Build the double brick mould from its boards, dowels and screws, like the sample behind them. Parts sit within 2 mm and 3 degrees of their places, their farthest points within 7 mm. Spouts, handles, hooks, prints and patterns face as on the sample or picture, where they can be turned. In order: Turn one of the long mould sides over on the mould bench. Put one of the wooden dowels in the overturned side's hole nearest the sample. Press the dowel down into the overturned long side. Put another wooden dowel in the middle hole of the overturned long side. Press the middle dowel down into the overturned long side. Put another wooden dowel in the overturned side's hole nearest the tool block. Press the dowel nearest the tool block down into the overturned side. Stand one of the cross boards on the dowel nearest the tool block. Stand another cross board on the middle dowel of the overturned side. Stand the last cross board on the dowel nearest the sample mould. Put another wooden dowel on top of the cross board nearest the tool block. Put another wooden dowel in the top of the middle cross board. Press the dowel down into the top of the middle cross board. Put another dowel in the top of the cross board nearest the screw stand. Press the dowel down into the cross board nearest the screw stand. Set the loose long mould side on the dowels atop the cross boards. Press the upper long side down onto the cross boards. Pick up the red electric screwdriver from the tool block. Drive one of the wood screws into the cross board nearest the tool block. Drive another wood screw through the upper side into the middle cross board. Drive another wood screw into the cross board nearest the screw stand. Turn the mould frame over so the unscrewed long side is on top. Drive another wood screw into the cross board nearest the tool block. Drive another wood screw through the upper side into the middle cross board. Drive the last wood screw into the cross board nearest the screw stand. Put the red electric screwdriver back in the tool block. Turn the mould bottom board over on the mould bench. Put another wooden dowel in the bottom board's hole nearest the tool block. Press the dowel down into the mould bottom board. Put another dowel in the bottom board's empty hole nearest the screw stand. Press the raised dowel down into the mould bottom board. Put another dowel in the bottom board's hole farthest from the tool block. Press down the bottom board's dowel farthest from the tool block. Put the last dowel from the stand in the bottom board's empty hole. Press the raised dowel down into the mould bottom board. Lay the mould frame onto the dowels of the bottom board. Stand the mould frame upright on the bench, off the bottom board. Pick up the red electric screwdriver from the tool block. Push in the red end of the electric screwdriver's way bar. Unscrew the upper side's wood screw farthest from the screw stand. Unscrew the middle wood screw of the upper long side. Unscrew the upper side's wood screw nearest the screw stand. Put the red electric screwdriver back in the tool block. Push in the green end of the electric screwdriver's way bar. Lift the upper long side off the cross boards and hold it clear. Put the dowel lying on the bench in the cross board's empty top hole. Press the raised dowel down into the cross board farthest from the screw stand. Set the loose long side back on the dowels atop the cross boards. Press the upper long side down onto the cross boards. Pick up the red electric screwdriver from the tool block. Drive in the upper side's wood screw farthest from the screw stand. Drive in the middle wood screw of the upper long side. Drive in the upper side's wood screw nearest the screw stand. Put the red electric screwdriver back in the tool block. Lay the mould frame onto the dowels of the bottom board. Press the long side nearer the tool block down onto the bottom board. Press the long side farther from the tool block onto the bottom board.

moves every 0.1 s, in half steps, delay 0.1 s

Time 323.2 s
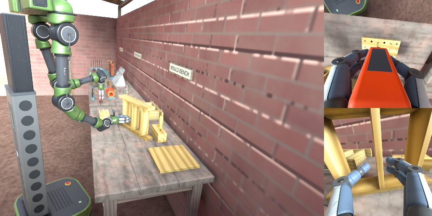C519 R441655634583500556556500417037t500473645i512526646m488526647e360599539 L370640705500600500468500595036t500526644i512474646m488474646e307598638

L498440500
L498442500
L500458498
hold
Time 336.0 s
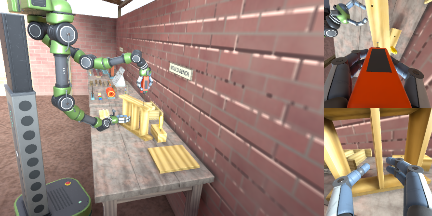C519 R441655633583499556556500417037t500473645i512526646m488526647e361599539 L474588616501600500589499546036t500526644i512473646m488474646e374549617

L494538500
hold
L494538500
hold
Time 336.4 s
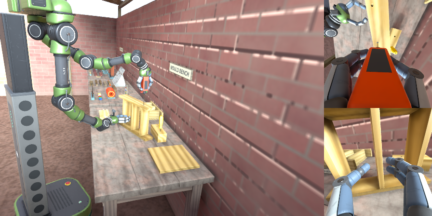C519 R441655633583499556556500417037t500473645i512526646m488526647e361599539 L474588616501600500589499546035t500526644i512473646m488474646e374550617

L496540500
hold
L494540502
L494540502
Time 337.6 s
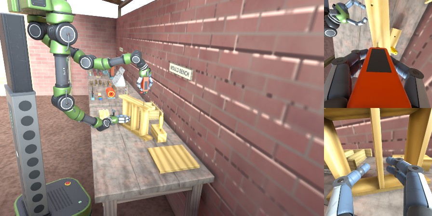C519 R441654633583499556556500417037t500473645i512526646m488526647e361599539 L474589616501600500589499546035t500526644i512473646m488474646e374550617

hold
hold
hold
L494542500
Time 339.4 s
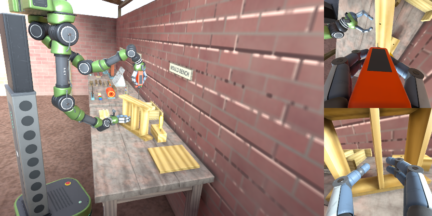C519 R441655633583500556556500417037t500473645i512526646m488526647e360599539 L461581626502600500580498560036t500526644i512474646m488474646e367561621

L395512584500454502500
L393514584500456502500
L393514584500456502500
L393516586500456502500
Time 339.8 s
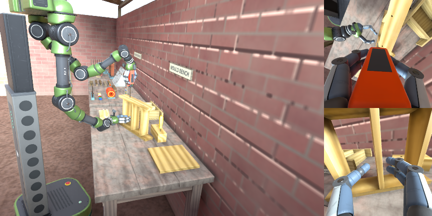C519 R442655633583500556556500417037t500473645i512526646m488526647e360599539 L443583641501600500561499579036t500526644i512474646m488474646e357572626

L395520586500456502500
L399524588500456502500
L401526590500458502500
L401528590500458502500
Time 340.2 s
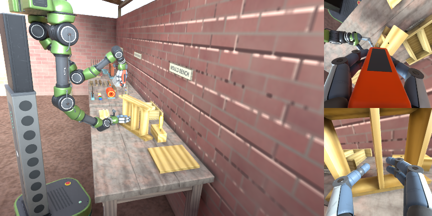C519 R441655633583500556556500417037t500473645i512526646m488526647e360599539 L423587658501600500536500593036t500526644i512474646m488474646e345582633

L401532592500460502500
L405536590500460502500
L407540592500462502500
L411542589500462500500
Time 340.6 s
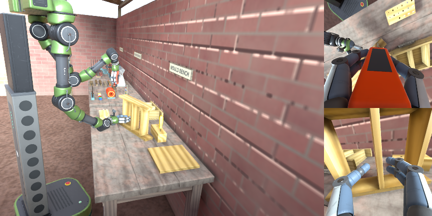C519 R442655634583500556556500417037t500473645i512526646m488526647e360599539 L408592671500600500515500599036t500526644i512474646m488474646e337587637

L413546591502466500500
L417552591502466500500
L421556591500468502500
L427560590500470502500
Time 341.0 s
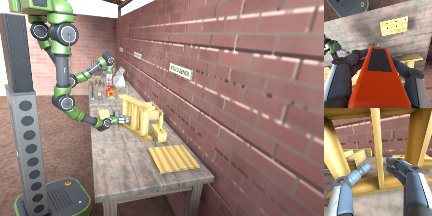C519 R441655634583500556556500417037t500473645i512526646m488526647e360599539 L394601688500600500493500600036t500526644i512474646m488474646e327591641

L431566590500474500500
L437570590502476500500
L443576589502480500500
L449580587502484500500
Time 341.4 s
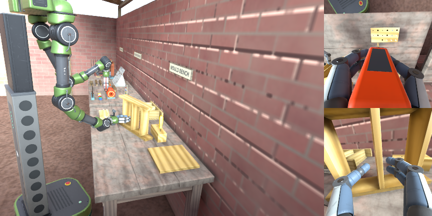C519 R441655634583500556556500417037t500473645i512526646m488526647e360599539 L382613704500600499477501597036t500526644i512474646m488474646e320593644

L459580581502488500500
L468578568502492500500
L479572547
L489564525
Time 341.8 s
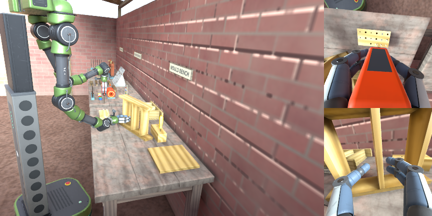C519 R441655634583500556556500417037t500473645i512526646m488526647e360599539 L373629720500600500468500595036t500526644i512474646m488474646e316594648

L496542508
hold
hold
L498496496500500500500
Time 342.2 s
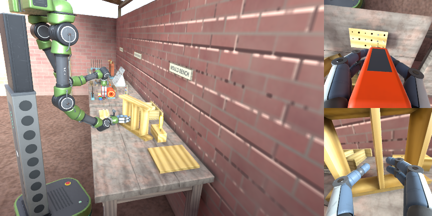C519 R441655634583500556556500417037t500473645i512526646m488526647e360599539 L373636722500600500468500595036t500526644i512474646m488474646e315594648

hold
L498498498
L500506496
L500514494
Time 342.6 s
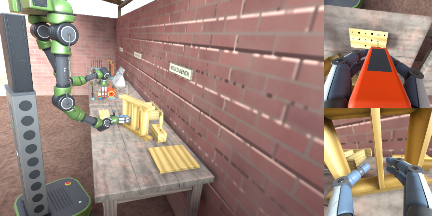C519 R441655634583500556556500417037t500473645i512526646m488526647e360599539 L373637722500600500468500595036t500526644i512474646m488474646e315594648

L500520494
L500520496
L500516498
L498514498
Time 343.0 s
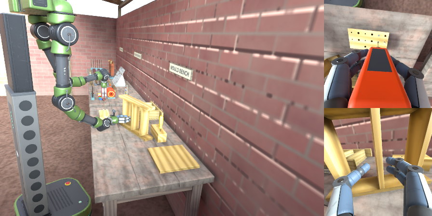C519 R441655634583500556556500417037t500473645i512526646m488526647e360599539 L373641721500600500468500595036t500526644i512474646m488474646e315594647

L498510498
L498508498
L498508498
L498510498
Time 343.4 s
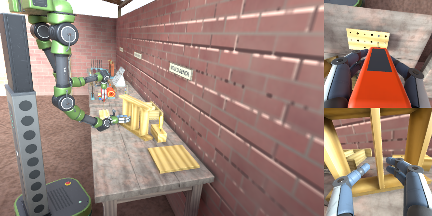C519 R441655634583500556556500417037t500473645i512526646m488526647e360599539 L373643721500600500468500595036t500526644i512474646m488474646e314594647

L498510498
L498512498
hold
hold
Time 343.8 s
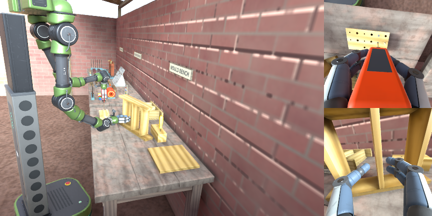C519 R441655633583500556556500417037t500473645i512526646m488526647e360599539 L373644721500600500468500595036t500526644i512474646m488474646e314594647

L498506498
L498502498
L498492498
L498480496
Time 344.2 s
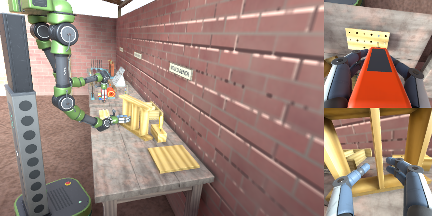C519 R441655634583500556556500417037t500473645i512526646m488526647e360599539 L373644722500600500468500595036t500526644i512474646m488474646e314594647

L498466498
L498454498
L498446498
L498442498
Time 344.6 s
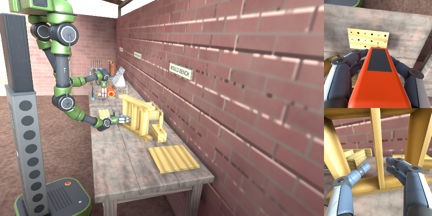C519 R441655634583500556556500417037t500473645i512526646m488526647e360599539 L373639722500600500468500595036t500526644i512474646m488474646e314594647

L500438498
L500442498
L500458498
hold
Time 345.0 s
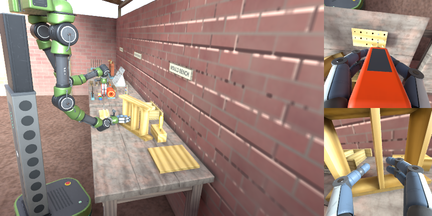C519 R441655634583500556556500417037t500473645i512526646m488526647e360599539 L373629721500600500468500595036t500526644i512474646m488474646e316594648

hold
hold
L498496498
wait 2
L500496498
L502498496
hold
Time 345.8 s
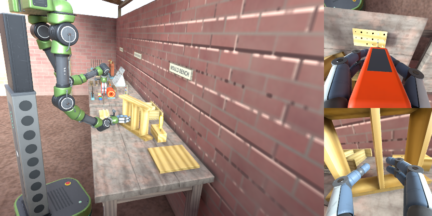C519 R441655634583500556556500417037t500473645i512526646m488526647e360599539 L373628721500600500468500595036t500526644i512474646m488474646e316593648

hold
L498496498
hold
hold
L515458481500508500500
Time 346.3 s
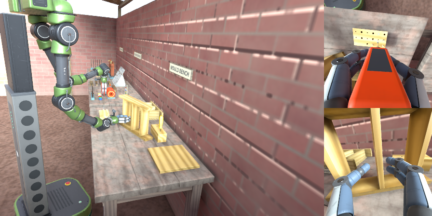C519 R441655634583500556556500417037t500473645i512526646m488526647e360599539 L373628721500600500468500595036t500526644i512474646m488474646e316593648

L532420464500516500500
L547390451500522500500
L551386447500524500500
L555390443500526500500
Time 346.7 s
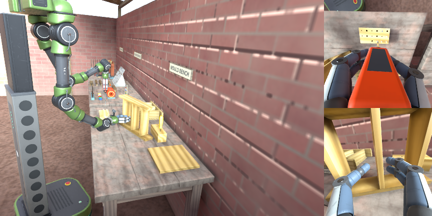C519 R441655634583500556556500417037t500473645i512526646m488526647e360599539 L379616716500600500477500597036t500526644i512474646m488474646e319593649

L557392441500526500500
L559396438498526500500
L560398436498526500500
L564402432498526500500
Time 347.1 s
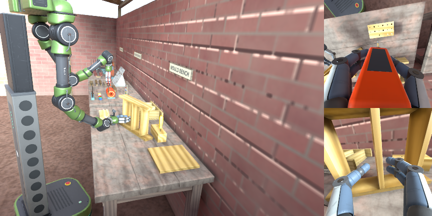C519 R441655634583500556556500417037t500473645i512526646m488526647e360599539 L389597706500600500492500600036t500526644i512474646m488474646e327589649

L566408430500528500500
L570412426500528500500
L574418424500526500500
L577426419500526500500
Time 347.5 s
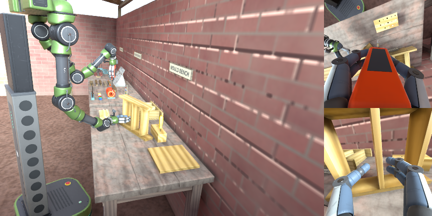C519 R441655634583500556556500417037t500473645i512526646m488526647e360599539 L401582694500600500509500600036t500526644i512474646m488474646e339584649

L579434417500526500500
L581444413500526500500
L583452411498524498500
L587462409498522498500
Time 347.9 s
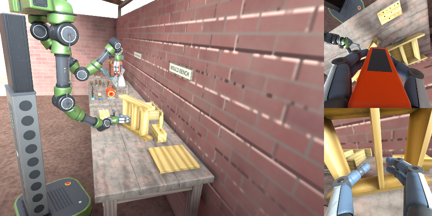C519 R442655634583500556556500417037t500473645i512526646m488526647e360599539 L417570677499600500526500596036t500526644i512474646m488474646e353574643

L589470409498522498500
L589478407500520500500
L589486407500518500500
L589494407500514498500
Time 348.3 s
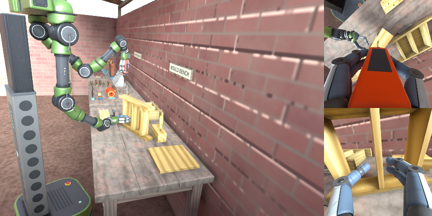C519 R442655633583500556556500417037t500473645i512526646m488526647e360599539 L431567663499600500537500593036t500526644i512474646m488474646e360569638

L589500407500512498500
L585504411500508498500
L577510419500506498500
L555528441
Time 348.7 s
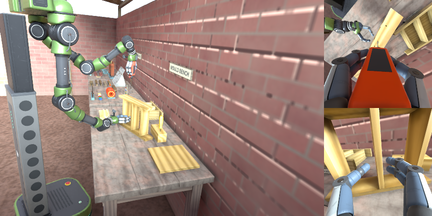C519 R442655633583500556556500417037t500473645i512526646m488526647e360599539 L447567647499600500543500590036t500526644i512474646m488474646e368561629

L532544466
L511540487
hold
hold
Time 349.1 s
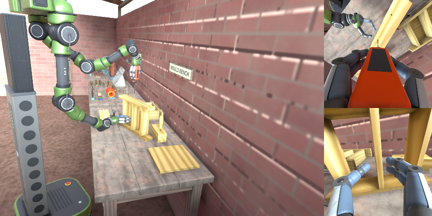C519 R442655633583500556556500417037t500473645i512526646m488526647e360599539 L454575641499600500544500590036t500526644i512474646m488474646e369558625

hold
hold
hold
hold
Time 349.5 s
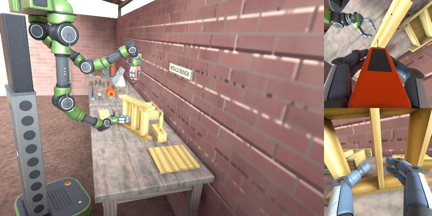C519 R442655633583500556556500417037t500473645i512526646m488526647e360599539 L454575641499600500544500590036t500526644i512474646m488474646e369558625

hold
L494494502
hold
hold
hold
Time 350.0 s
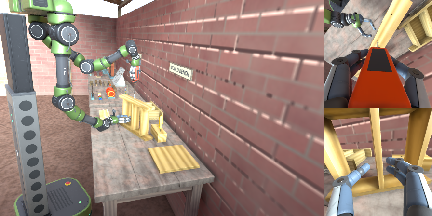C519 R442655633583500556556500417037t500473645i512526646m488526647e360599539 L454574641500600500544500590036t500526644i512474646m488474646e369558626

L494502498
L494508496500500498500
L494512498
L494512498
L496510500
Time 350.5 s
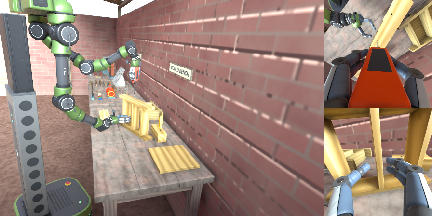C519 R442655633583500556556500417037t500473645i512526646m488526647e360599539 L453576641500600500544500590036t500526644i512474646m488474646e368560625

L496510500
L496506500
L496506500
L496504500
